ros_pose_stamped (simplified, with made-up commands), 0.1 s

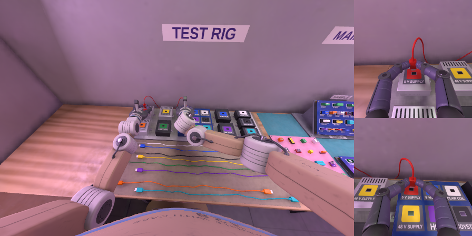R 611 -49 901, 89 -8 -45, -7 -100 2, 10, tips 0 -14 146, 0 12 146. L 621 196 898, 94 -2 -33, -3 -100 -1, 9, tips 0 13 146, 0 -13 146. Base. Head 0 48. Camera 100 1 1377, 67 0 -75, 0 -100 0
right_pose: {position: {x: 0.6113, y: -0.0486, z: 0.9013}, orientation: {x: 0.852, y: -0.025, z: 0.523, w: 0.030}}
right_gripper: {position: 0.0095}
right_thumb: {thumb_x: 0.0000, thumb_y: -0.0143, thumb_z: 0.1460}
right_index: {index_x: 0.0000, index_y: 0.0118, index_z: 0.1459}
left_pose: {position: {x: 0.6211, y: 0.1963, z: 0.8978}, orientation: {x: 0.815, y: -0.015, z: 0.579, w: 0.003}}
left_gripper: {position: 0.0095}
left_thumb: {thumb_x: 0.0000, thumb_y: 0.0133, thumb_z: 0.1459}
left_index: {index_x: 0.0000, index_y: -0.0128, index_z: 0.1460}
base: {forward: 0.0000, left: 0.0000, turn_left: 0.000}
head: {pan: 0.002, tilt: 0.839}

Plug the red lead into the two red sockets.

right_pose: {position: {x: 0.6126, y: -0.0479, z: 0.8956}, orientation: {x: 0.852, y: -0.030, z: 0.522, w: 0.022}}
right_gripper: {position: 0.0000}
right_thumb: {thumb_x: 0.0000, thumb_y: 0.0048, thumb_z: 0.1372}
right_index: {index_x: 0.0000, index_y: -0.0174, index_z: 0.1289}
left_pose: {position: {x: 0.6212, y: 0.1957, z: 0.8931}, orientation: {x: 0.815, y: -0.015, z: 0.579, w: 0.003}}
left_gripper: {position: 0.0000}
left_thumb: {thumb_x: 0.0000, thumb_y: -0.0065, thumb_z: 0.1362}
left_index: {index_x: 0.0000, index_y: 0.0178, index_z: 0.1284}
base: {forward: 0.0002, left: 0.0002, turn_left: 0.000}
